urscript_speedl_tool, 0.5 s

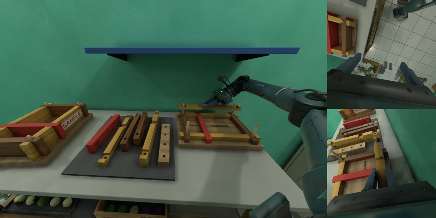R 232 284 569, -79 61 4, 5 0 100, 23. L -534 83 86, 1 100 0, 6 0 -100, 110. Base. Camera 1239, 0 47 88, 100 0 0

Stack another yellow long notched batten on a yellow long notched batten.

speedl(in_tool([-0.046, 0.001, 0.036, 0.00, 0.00, 0.00]), a=5) # right
rq_move(173) # right
speedl(in_tool([0.000, 0.000, 0.000, 0.00, 0.00, 0.00]), a=5) # left
rq_move(0) # left
set_base([0.000, 0.000, 0.000])
